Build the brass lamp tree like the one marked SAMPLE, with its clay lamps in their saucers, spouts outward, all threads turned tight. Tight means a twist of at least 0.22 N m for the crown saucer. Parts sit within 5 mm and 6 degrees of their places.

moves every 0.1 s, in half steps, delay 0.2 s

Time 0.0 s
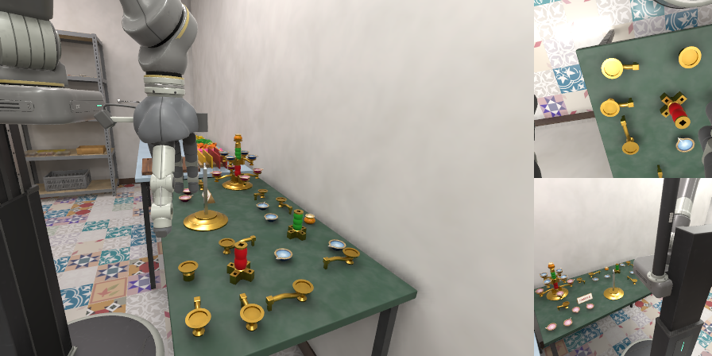C516 R455540355500600500482500598152t500408676i530590678m500590678r470590678e400391378

hold
Ri500503499r500503499
Ri500513494r500513494
Ri500520490r500520490
Ri500528482r500528482
Ri500522485r500522485
Ri500515489r500515489
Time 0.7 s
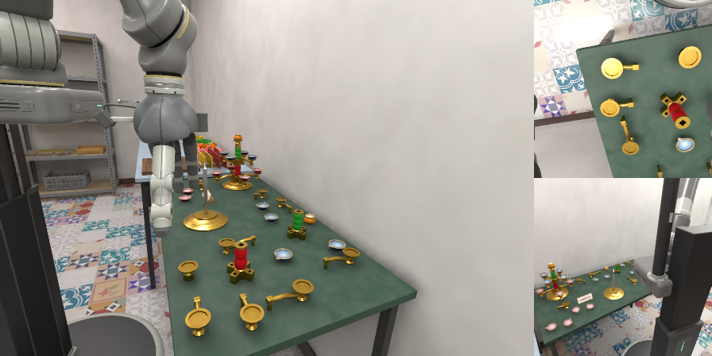C516 R455540355500600500482500598152t500408676i530605672m500590678r470605672e400391378

Ri500508494r500508494
hold
hold
R500502500
R500512500e500512500
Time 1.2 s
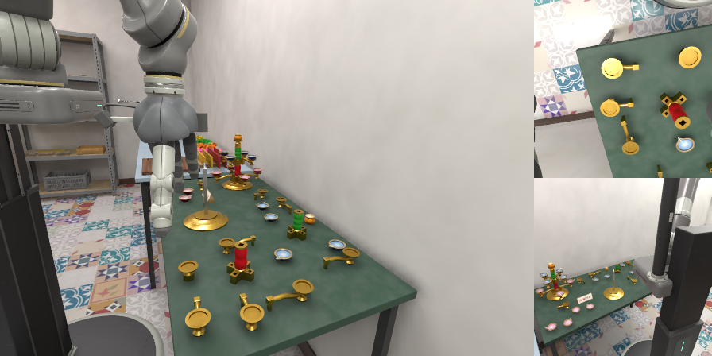C516 R455539355500600500482500598152t500407676i530624658m500590678r470624658e400391378

R500524500e500524500
R500534500e499534502
R500542500e500540500
R500550500e504546497
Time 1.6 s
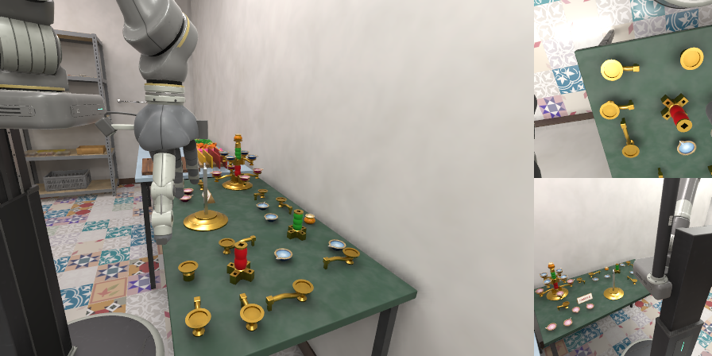C516 R455543355500600500482500598152t500407676i530624658m500590678r470624658e401394378

R500548500e504546497
R500546500e503544499
R500544500e501542498
R500538500e498540499
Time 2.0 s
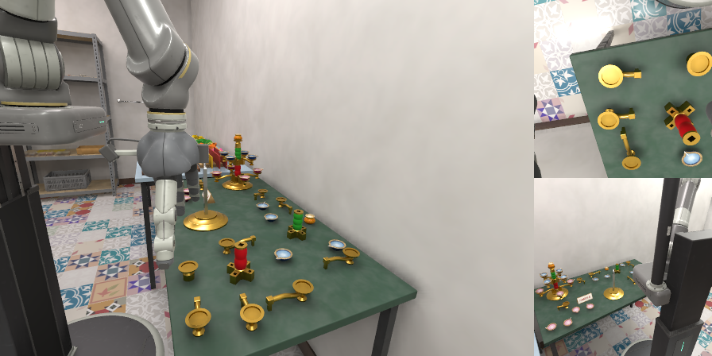C516 R455554355500600500482500598152t500407676i530623658m500590678r470623658e401404377

R500538500e497540501
R499540502e499540502
R499542502e502542501
R500538500e499540502
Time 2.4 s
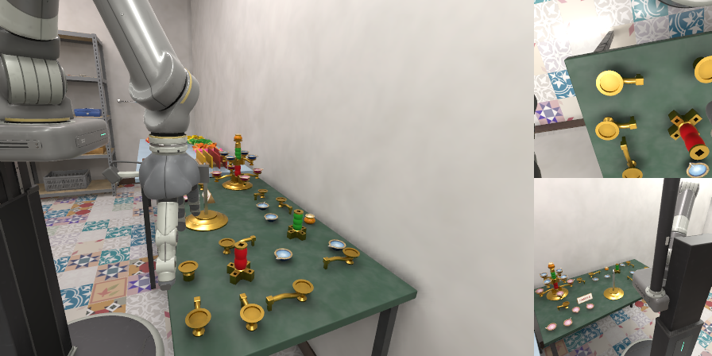C516 R455563355500600500482500598152t500407676i530623658m500590678r470623658e401413377

R498542499e500542500
R498542499e500542500
R500542500e500542500
R502540501e500542500
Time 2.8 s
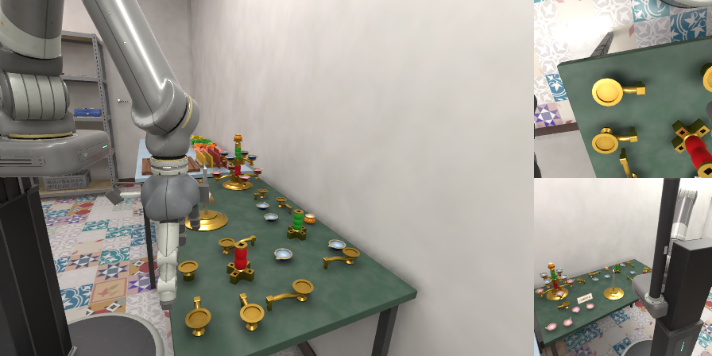C516 R455572355500600500482500598152t500407676i530623658m500590678r470623658e401422377

R500540500e500542500
R500540500e498540499
R500536500e497538501
R500530500e494534504
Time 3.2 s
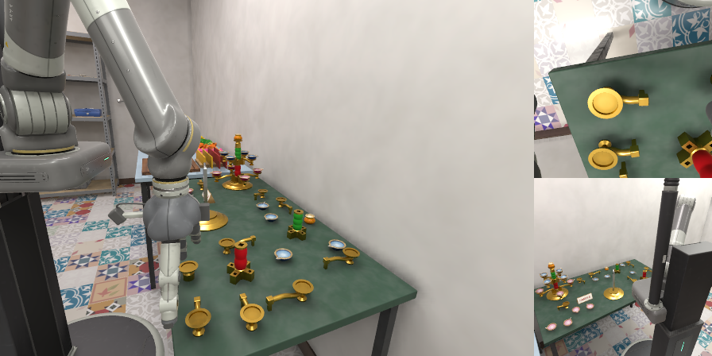C516 R455581355500600500482500598152t500407676i530623658m500590678r470623658e401431377

R500518500e494524504
R500508500e496510503
hold
hold
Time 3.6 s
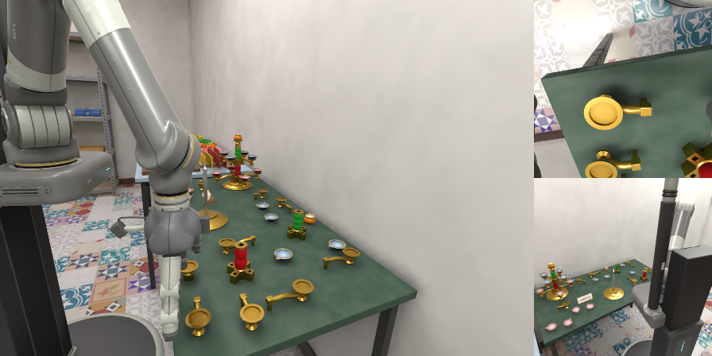C516 R455587355500600500482500598152t500407676i530623658m500590678r470623658e400438378

R508486520500514496500t500504500m500496500
R519468543502530492500t500512500m500488500
R527454563500548491500
R532452574500564491500t500510499m500490499
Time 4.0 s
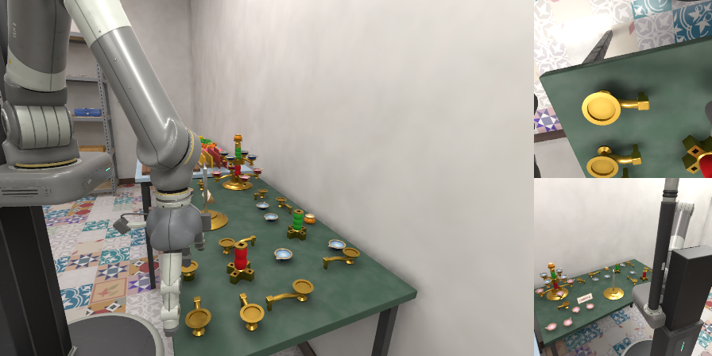C516 R456585358502600500489500599152t500410676i530623658m500588679r470623658e400438379

R537456577500570491500t500508499m500490499
R536462574498570490500t500507500m500489500
R535474569496566491500t500507500m500488500
R534484566496560491500t500507500m500488500
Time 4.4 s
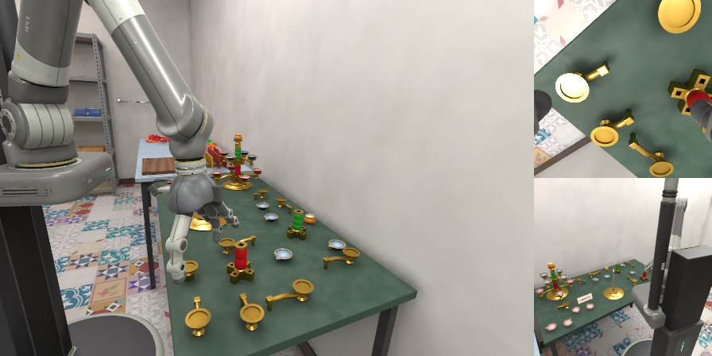C516 R464575374509600497536500593127t500422676i530623658m500573678r470623658e397431393

R533492559494554490500t500507500m500488500
R527496549490544488500t500508500m500488500
R520500544487536487500t500508499m500488500
R519504541486532488500t500509500m500488500e510506555
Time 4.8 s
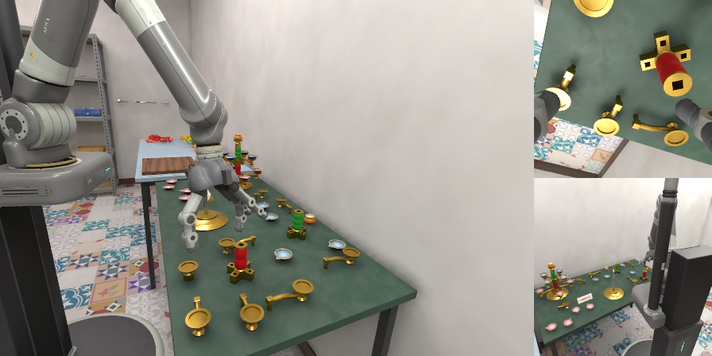C516 R471571387513598488573499569105t500430676i530623658m500559678r470623658e398429408

R520508539483530489500t500509500m500488500e516510553
R522512536479526487500t500509500m500488500e519516564
R519512539478524486500t500510500m500489500e519520573
R517512538478522486500t500510500m500495500e520526575
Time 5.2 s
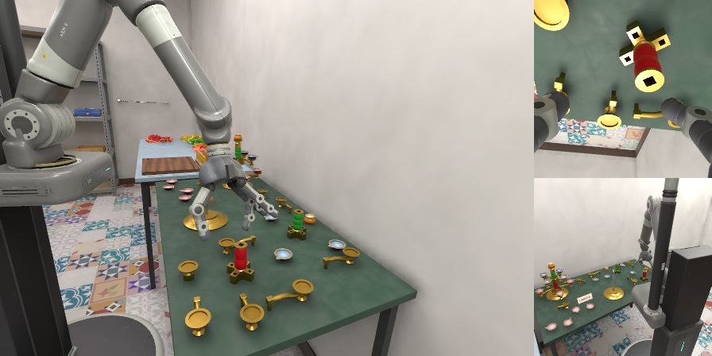C516 R476572395517595473587499549082t500439676i530623658m500545678r470623658e400431421

R518514531477518488500t500510500m500496500e519530577
R514514525480514490500t500511500
R507508517489508495500t500512500
R502502505t500503500
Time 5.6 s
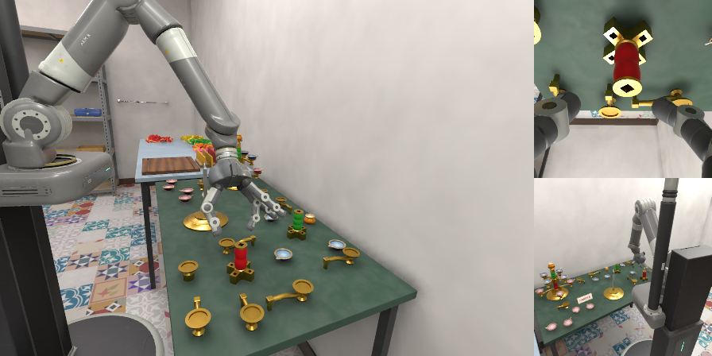C516 R480575403520587455593498536064t500450676i530623658m500537678r470623658e405436437

Rt500506499i500499500m500488498r500499500
Rt500504500i500501499m500499500r500501499
R499506497t500505500i500502498m500501500r500502498
R504532484498500499500t500504500i500505496r500505496
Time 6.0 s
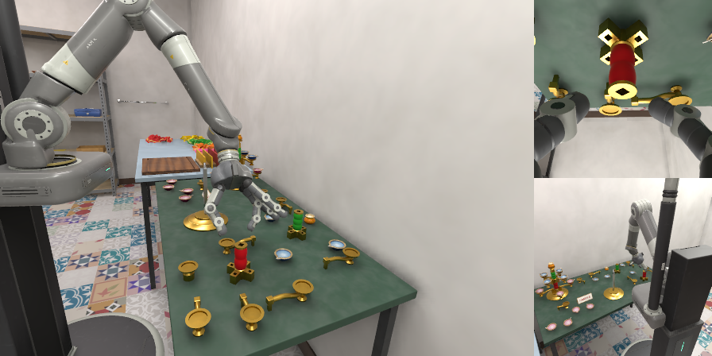C516 R480576404520585452594497534050t500457676i530622660m500531677r470622660e406438442

R509556473
R511558474
R508542479i500501499r500501499
R505526487
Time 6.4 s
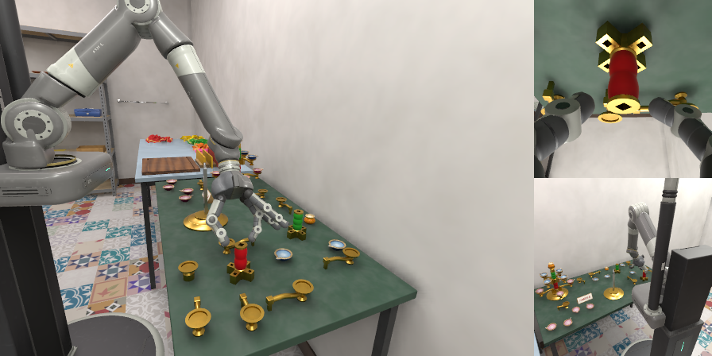C516 R481584400520585451594497534050t500462676i530624657m500535678r470624657e411443444

R504516493
R502508496
hold
hold
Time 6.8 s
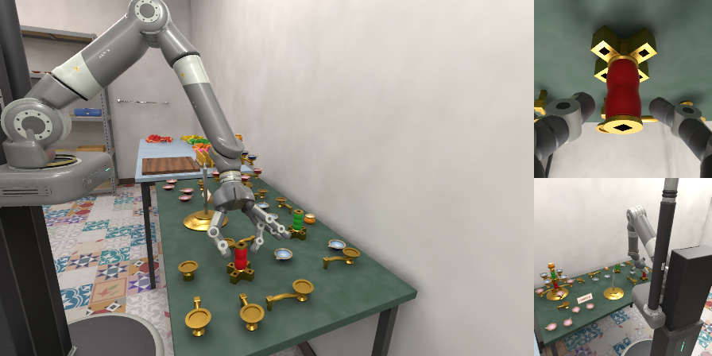C516 R482589398520585451594497534049t500462676i530625657m500535678r470625657e416448445

hold
R501496503
R501494503
hold
hold
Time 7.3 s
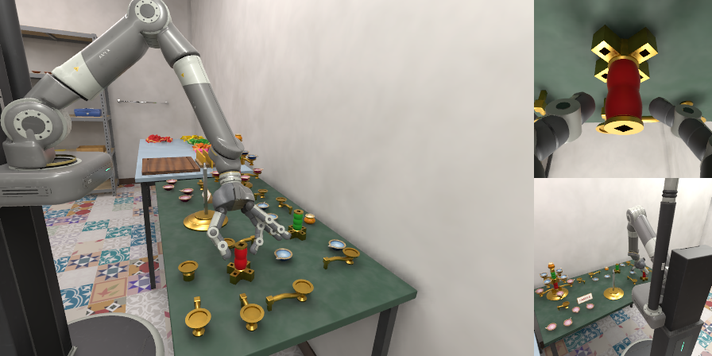C516 R482589398520585451594497534049t500462676i530625657m500535678r470625657e416448445

hold
Rt500508500m500492500
Rt500512500m500489500
Rt500512500m500489500
Rt500505500m500498500
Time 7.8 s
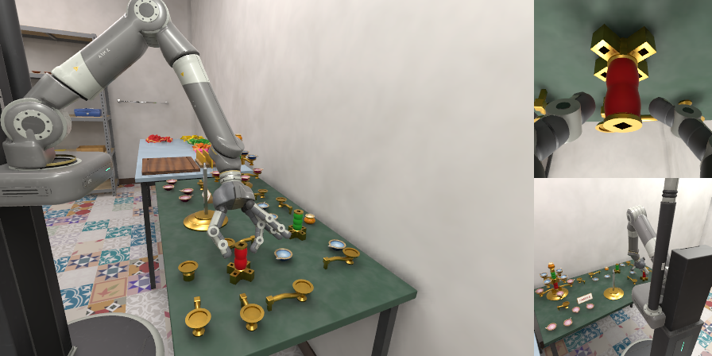C516 R482589398520585451594497534047t500463676i530625657m500534678r470625657e416448445

Rt500505499i500498502m500492498r500498502
Rt500512496i500495505m500480493r500495505
Rt500519492i500493506m500469487r500493506
Rt500520492i500492507m500470487r500492507
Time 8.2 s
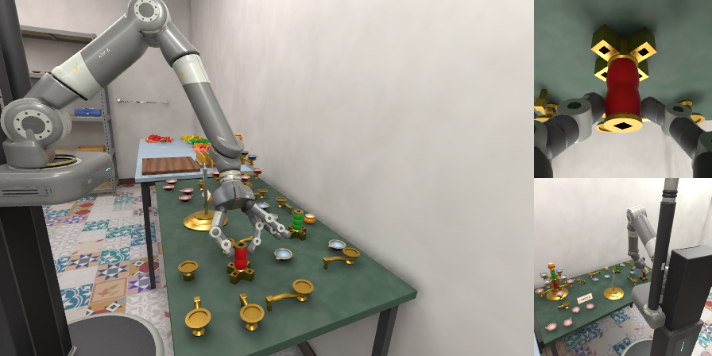C516 R482589398520585451594497534029t500472676i530624657m500525678r470624657e416448445

R499488502t500521492i500492506m500469487r500492506
R499470502i500492506r500492506
R501454516500502500500i500492506r500492506
R502446546500504500500i500492505r500492505
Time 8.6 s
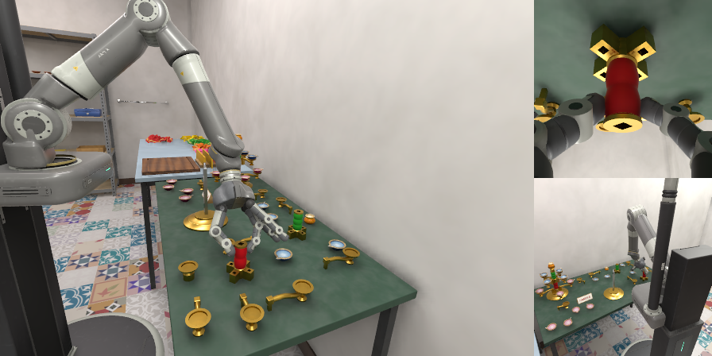C516 R482587398520585451594497534026t500473675i530615665m500523677r470615665e415447445

R502446575500508500500
R500446594500514500500
R495450603500520500500i500495502r500495502
R491460607500524500500i500494503r500494503
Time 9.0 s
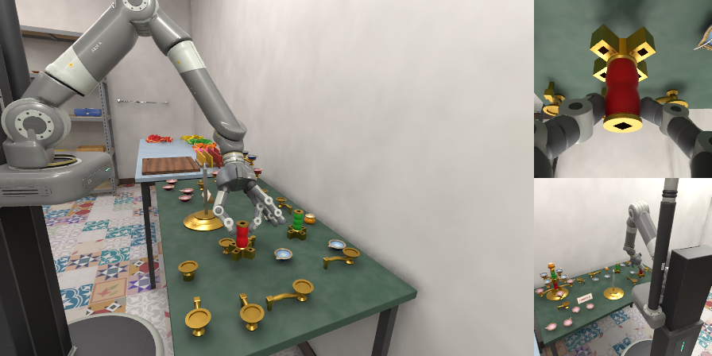C516 R483577410518585451596497529026t500473675i530606671m500523678r470606671e409441444

R487472610499524502500i500494503r500494503
R484484611499526502500i500493503r500493503
R481492614500528500500
R480498615500528500500
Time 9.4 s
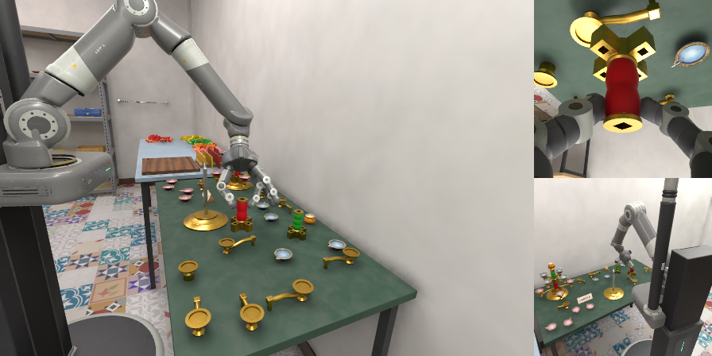C516 R480569433509585448599497512026t500473675i530600674m500523678r470600674e404441451

R479500617500528500500
R477502616500528500500
R476500613500526500500
R474498613500526500500
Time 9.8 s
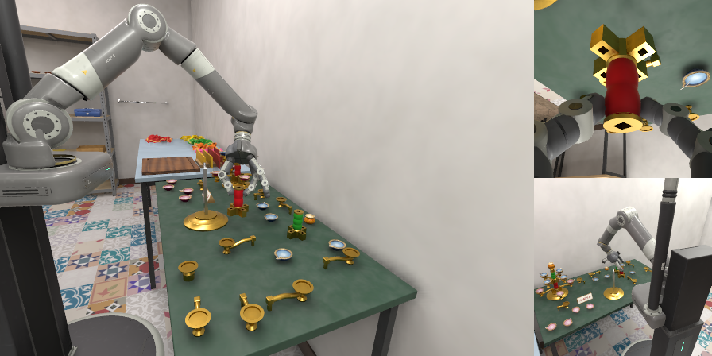C516 R475569459498585447599497490026t500473675i530595676m500523678r470595676e405448462

R474498610500522500500
R475498599502518501500
R478498579502514501500
R483496556500510500500
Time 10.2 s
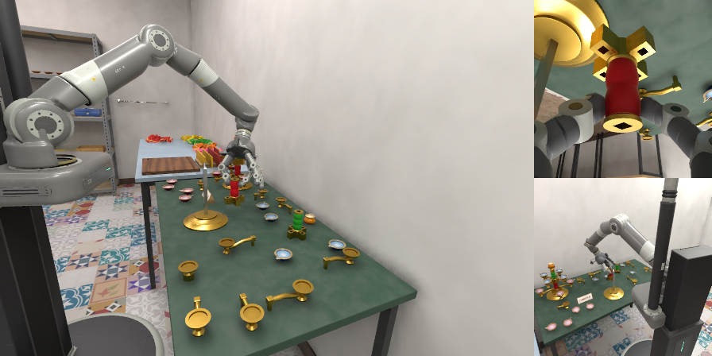C516 R469569483488585448596496473026t500473675i530595676m500523678r470595676e406458472

R490496533
hold
R500498500
hold
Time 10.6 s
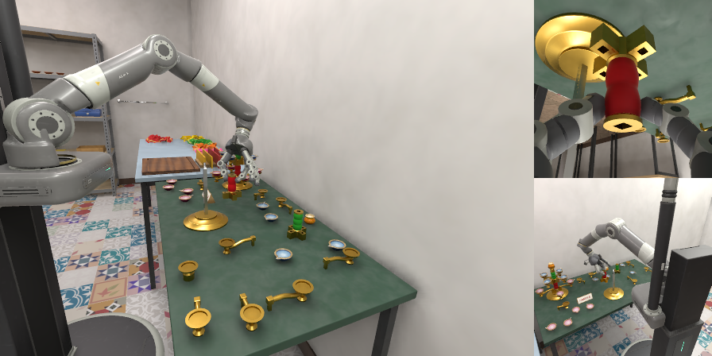C516 R466569494485585449594497467026t500473675i530595676m500523678r470595676e406463478

hold
R487468498513500497500
R476438495523500494500
R464406491528500489500e430396447
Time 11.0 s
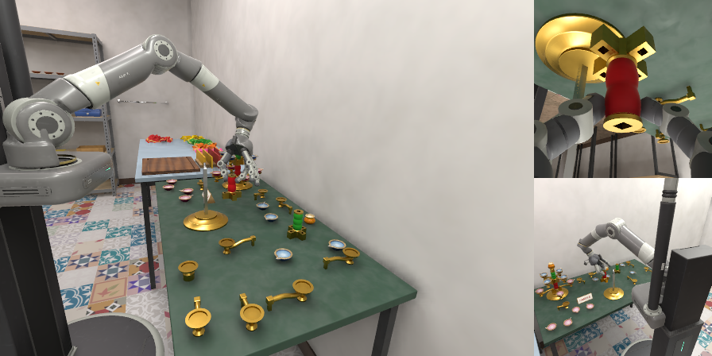C516 R466569494485585450594497467026t500474675i530595676m500523678r470595676e406464478

R455394491527500491500e405400452
R449386490519498494500e409414450
R448386483
R453396474492498503500
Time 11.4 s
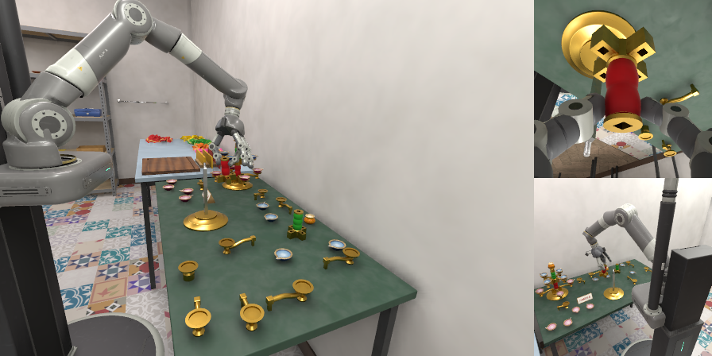C516 R457549493491594468594497467026t500473675i530595676m500523678r470595676e392443467

R455412468479496507500
R464444464474498507500
R475474461476498508500
R485494463479498507500
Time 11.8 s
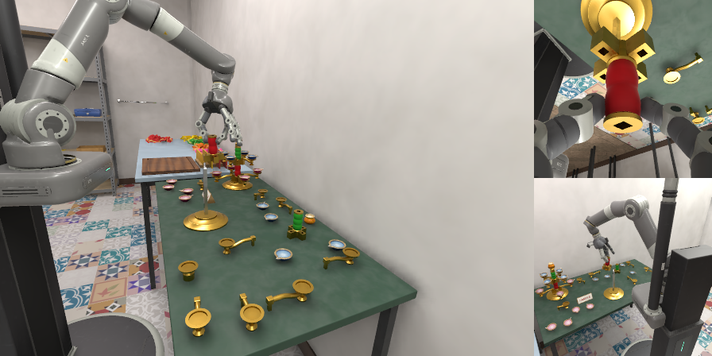C516 R447529487491592462595496469026t500473675i530595676m500523678r470595676e380432457

R489504470482500504500
R493506483
hold
R501498498
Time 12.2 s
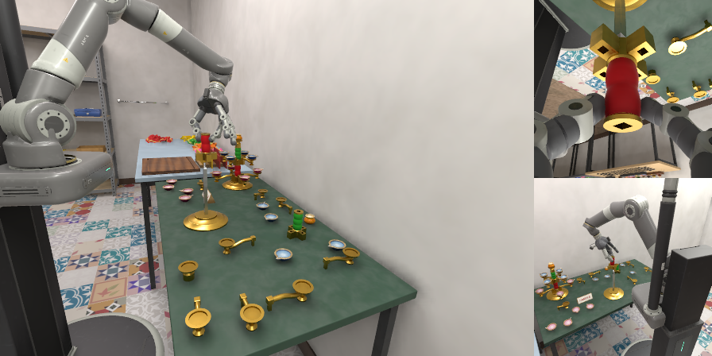C516 R443528479488586450595496470026t500473675i530595676m500523678r470595676e378432458

hold
hold
R500500500
R500502500497500501500
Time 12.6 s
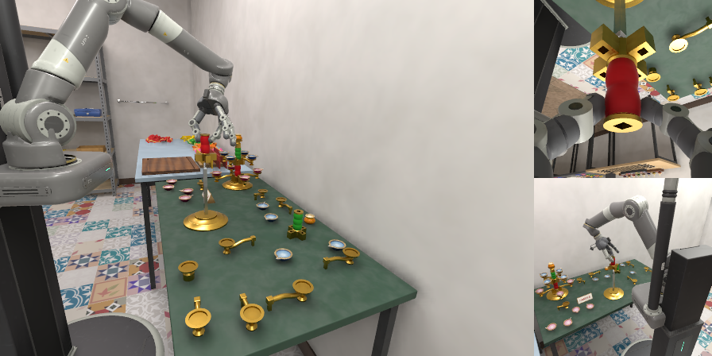C516 R443528479488585449595496470026t500473675i530595676m500523678r470595676e379432458

R499502502
R499504502
R498504499
R498506499
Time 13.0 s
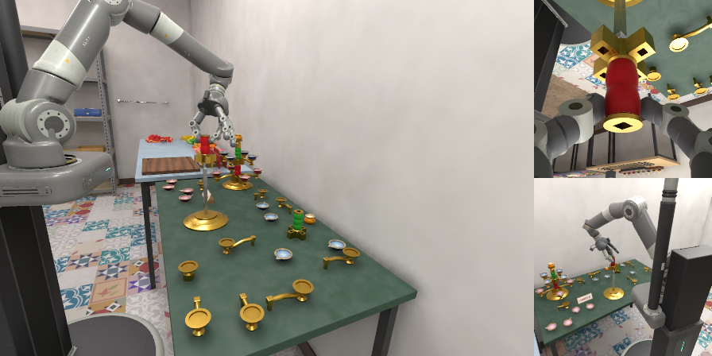C516 R443529479488585448595496470026t500473675i530595676m500523678r470595676e379433459

R500508500
R500508500
R500506500
R500506500
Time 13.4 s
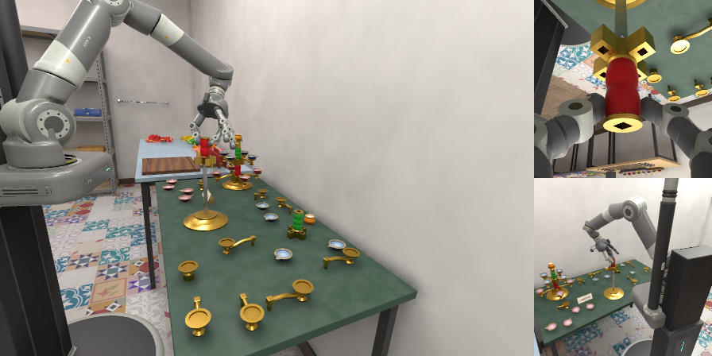C516 R443531479488585448595496470026t500473675i530595676m500523678r470595676e379433460

R500508500
R500508500
R500508500
R498506499
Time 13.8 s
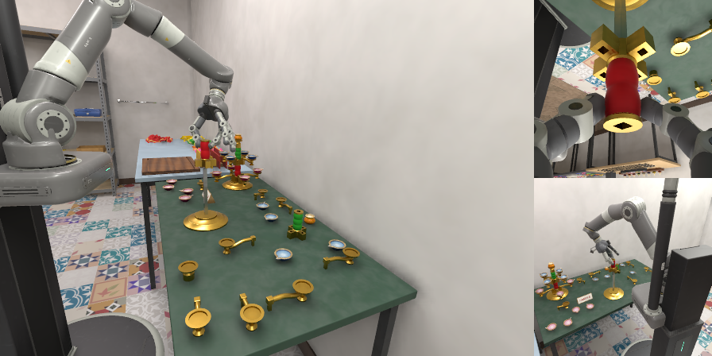C516 R443534479488585448595496470026t500473675i530595676m500523678r470595676e380434460

R498506499
R500508500
R500508500
R500508500
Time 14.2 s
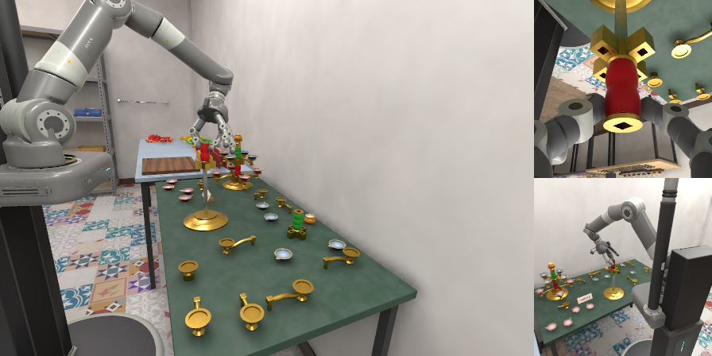C516 R443536479488585448595496470026t500474675i530595676m500523678r470595676e380434461

hold
hold
hold
R500524500
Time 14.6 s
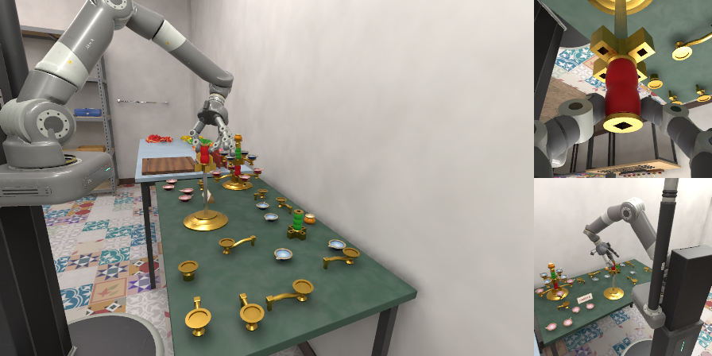C516 R443538479488585448595496470026t500473675i530595676m500523678r470595676e381435462

R500550500
R502562501
R500562500
R502562501
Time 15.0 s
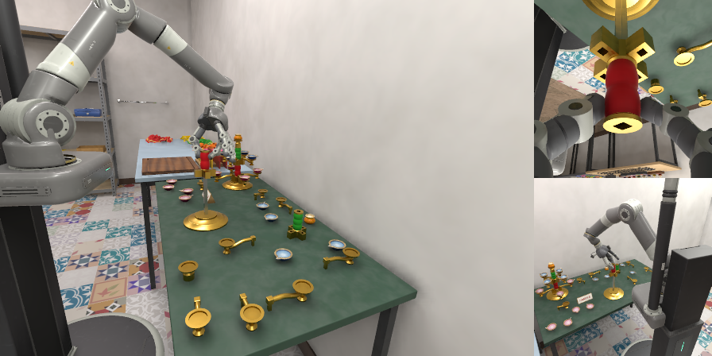C516 R443545479487585448595496470026t500473675i530595676m500523678r470595676e382436464

R503560504
R501560503
R503558504
R503558504
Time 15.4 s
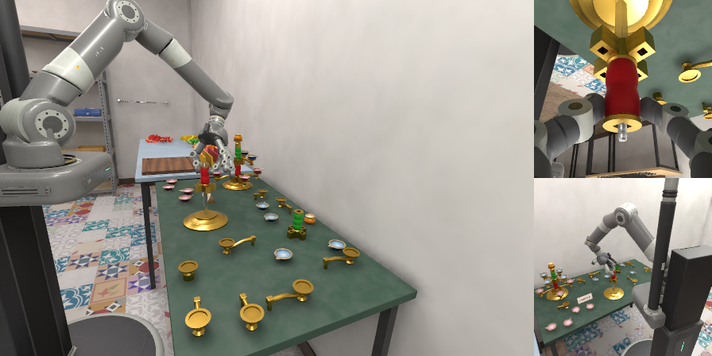C516 R443559478487584448595496470026t500473675i530595676m500523678r470595676e385441469

R503558504
R503558504
R503556504
R503540504500498500500
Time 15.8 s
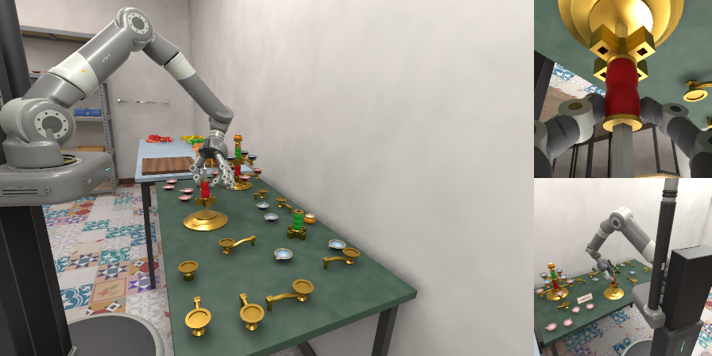C516 R443572478487584448595496470026t500473675i530595676m500523678r470595676e389447474

R503522504
R503510504501500498500
R503506504
hold
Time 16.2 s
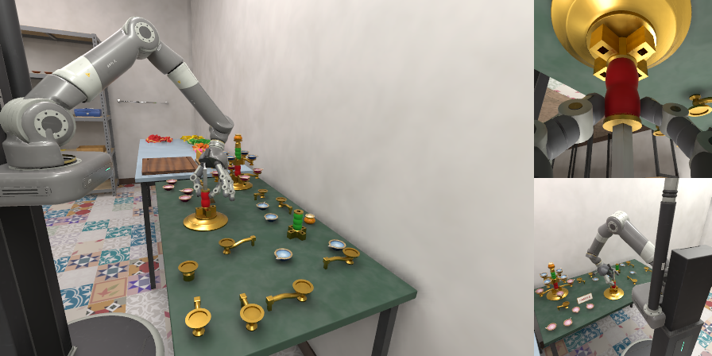C516 R443580478487584448596496471026t500473675i530595676m500523678r470595676e392452478

hold
hold
R500498500
hold
hold
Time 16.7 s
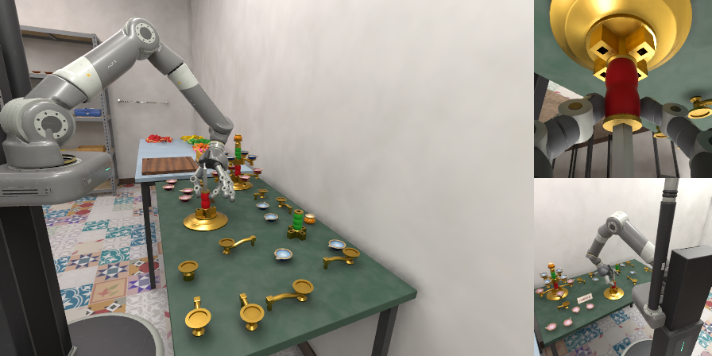C516 R443581478488584448595496471026t500473675i530595676m500523678r470595676e392453478

hold
R500500500t500512496m500480493
Rt500502499m500496499
Rt500499500m500501500
Rt500498500m500502500
Rt500497500m500503500
Rt500494500i500505498m500506500r500505498
Rt500494500i500517491m500506500r500517491
Rt500496500i500520488r500520488
Ri500518488r500518488
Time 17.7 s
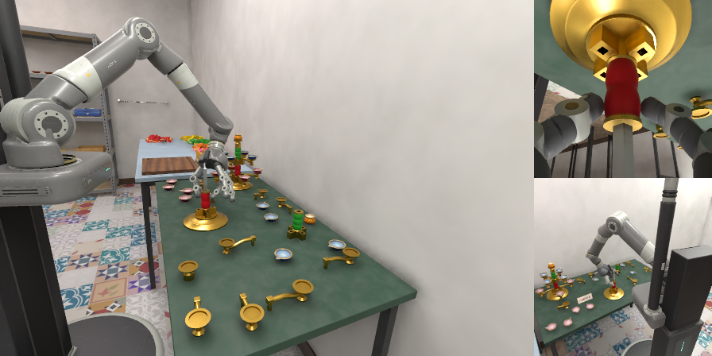C516 R443581478488584448595496471034t500469675i530596675m500527678r470596675e392452478

Ri500514489r500514489
Ri500510493r500510493
Ri500507495r500507495
hold
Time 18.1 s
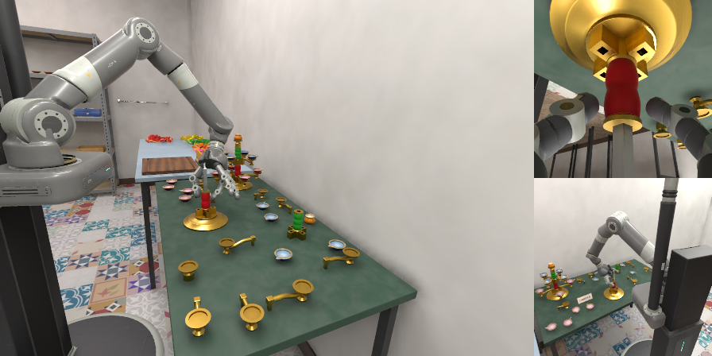C516 R443581478488584448595496471043t500466676i530617663m500532678r470617663e392453478

Ri500501499r500501499
hold
R500488500
R502460501i500503497r500503497
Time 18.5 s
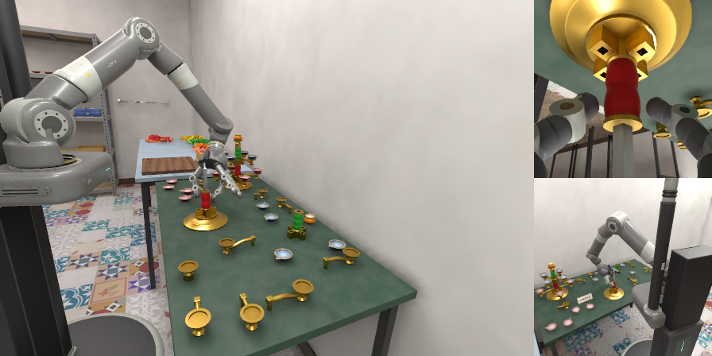C516 R443581478488584448595496471043t500466676i530625657m500532678r470625657e392452478

R501436503
R500426500
R500428500
R500430500
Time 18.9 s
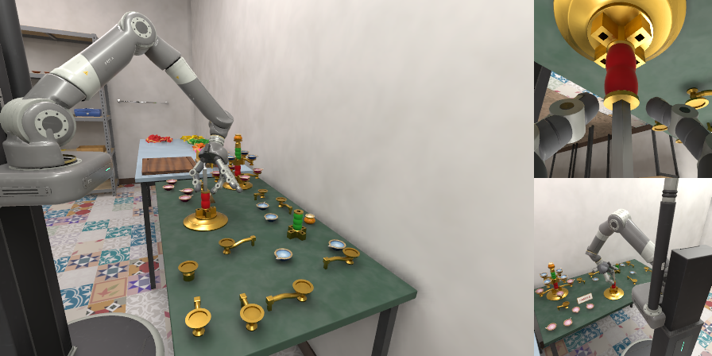C516 R443574478488585448595495471043t500466676i530622659m500532678r470622659e390448475

R500430500
R500430500
R500430500
R500430500
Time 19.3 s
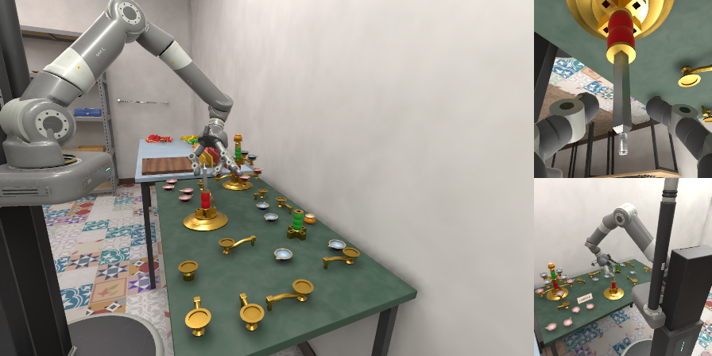C516 R443558478488585448595495471043t500466676i530622659m500532678r470622659e385441469

R512438490
R538460470
R566482448503502499500
R589496435510508494500
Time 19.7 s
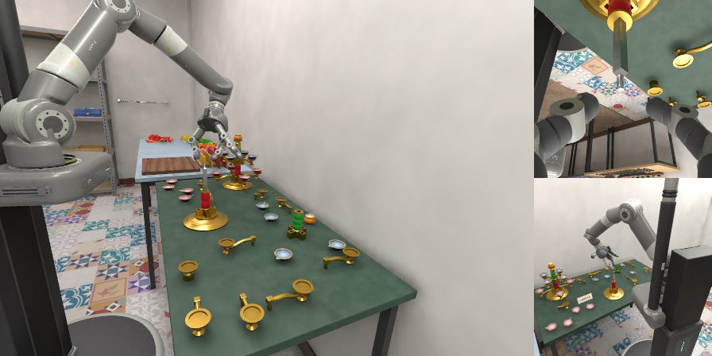C516 R444543478488585448596495471043t500465676i530622659m500532678r470622659e382436463

R597504428517512488500
R600518430521516486500
R601530437522518484500
R601544441521522481500
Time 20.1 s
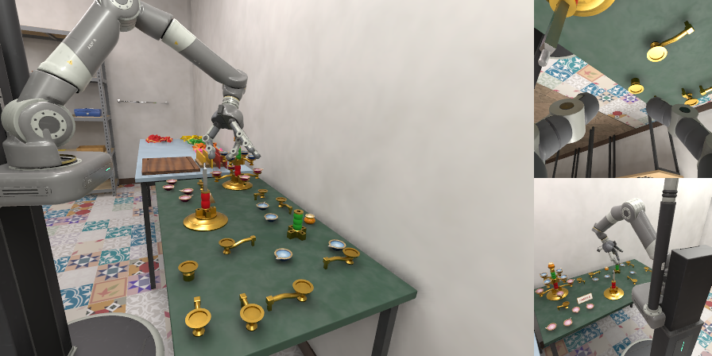C516 R461541465489589455594494465043t500465676i530622659m500532678r470622659e389436458

R600552443517524480500
R601556446515524479500
R601558446512524477500
R600558445509526478500
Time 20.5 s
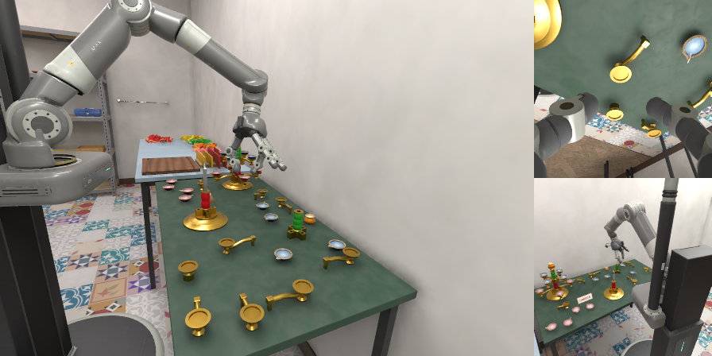C516 R484550452494595469586489450043t500465676i530622659m500532678r470622659e401440454

R600558445509528478500
R601560446507528477500
R600560445505526476500
R598560449504526475500
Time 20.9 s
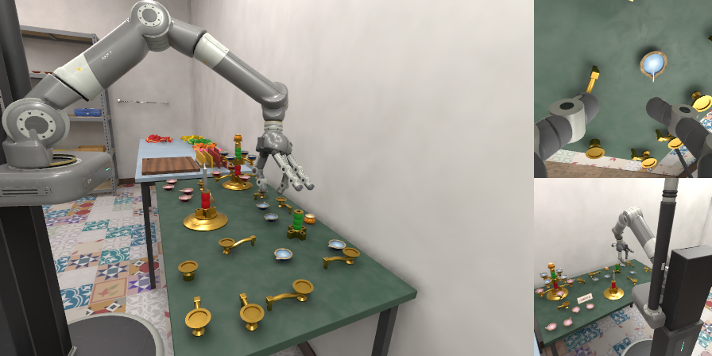C516 R506562440503597476572482433043t500465676i530622659m500532678r470622659e416451451

R598562449500526473500
R600564449497524471500
R595564454496522473500
R586558458495518475500
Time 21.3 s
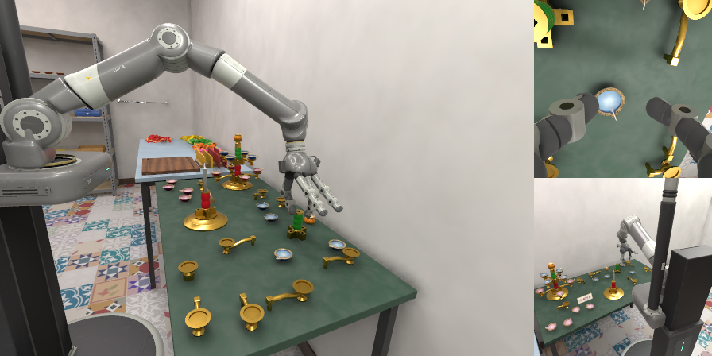C516 R528575428514596476553473420043t500465676i530622659m500532678r470622659e429465449

R574550464495514479500
R556538474496510485500
R534526486499506488500
R513510496499502493500
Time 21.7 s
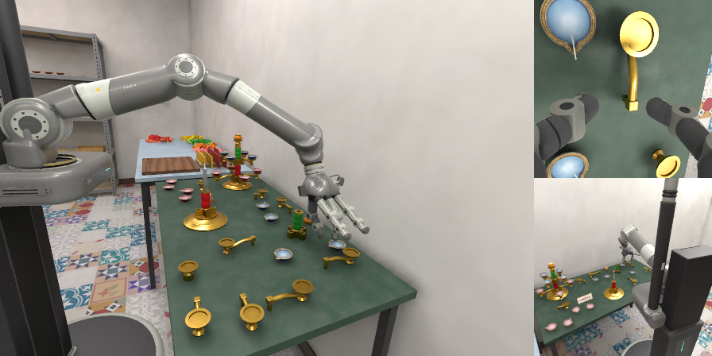C516 R547588418525592470536462415043t500465676i530622659m500532678r470622659e439484447

hold
R501500503
hold
hold
